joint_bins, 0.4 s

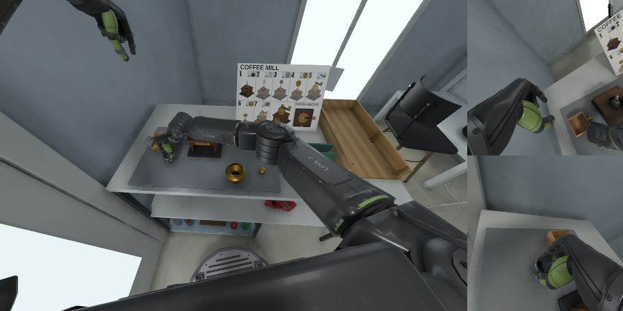R joints 75 -7 -89 53 -108 44 -154, 552 191 44, -13 16 -98, 77 64 0, 21, tips 15 21 124, 15 72 126, 6 43 69, -9 40 61, -20 39 55. L joints 110 26 -78 54 -99 82 -162, 652 194 395, -1 0 -100, -98 18 1, 19, tips 15 -23 124, 15 -71 125, 6 -44 74, -10 -40 66, -21 -39 60. Torso joints 357. Base. Camera 99 -12 559, 61 -11 -78, -18 -98 0

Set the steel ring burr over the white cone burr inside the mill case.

138 134 130 141 127 137 140 17 128 128 128 128 128 128 128 128 125 127 129 126 128 129 126 128 128 128 128 128 128 128 49 128 128 128 128 128 128 128 128 128 128 128 128 128 128 128 128 128 128 128
